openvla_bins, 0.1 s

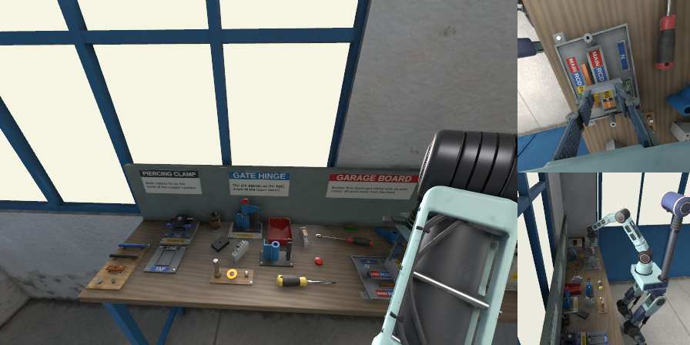R 474 307 626, 0 88 47, 4 -47 88, 44. Base. Camera 1504, 0 -89 -47

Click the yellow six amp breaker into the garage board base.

128 128 128 128 128 128 108 128 128 128
